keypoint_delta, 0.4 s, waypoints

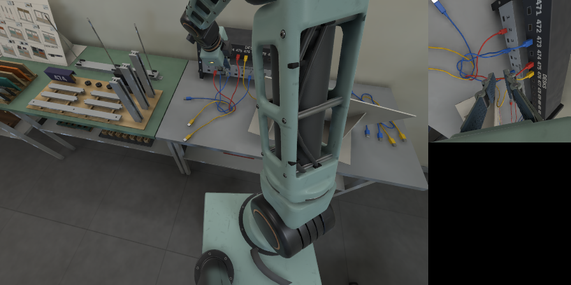R 47 460 590, 31 85 42, 19 -49 85, 22. Base. Camera 1405, 0 87 49, 100 0 0

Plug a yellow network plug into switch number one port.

R483515486490511437464539448 B500500500
